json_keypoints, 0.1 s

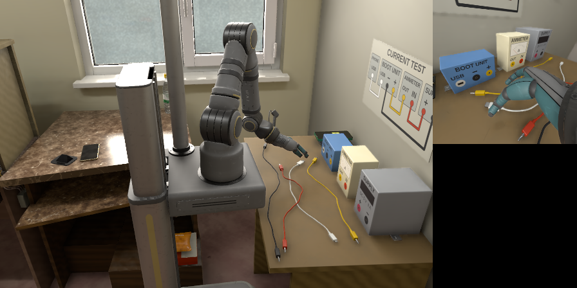R 365 175 57, 60 31 -74, 46 -89 0, 40, tips 13 3 102, 13 74 99, 5 37 62. Base. Camera -45 -901 693, 9 88 -47, 99 -11 -3
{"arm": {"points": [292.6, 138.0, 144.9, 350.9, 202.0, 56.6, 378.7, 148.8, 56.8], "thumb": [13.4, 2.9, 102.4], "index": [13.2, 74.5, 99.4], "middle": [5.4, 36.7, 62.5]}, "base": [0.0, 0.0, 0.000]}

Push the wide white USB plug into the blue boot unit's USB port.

{"arm": {"points": [297.2, 141.7, 121.9, 343.2, 202.4, 25.1, 371.9, 154.8, 24.8], "thumb": [13.0, 4.0, 96.4], "index": [13.1, 67.6, 91.6], "middle": [5.5, 36.7, 62.4]}, "base": [0.2, 0.0, 0.000]}
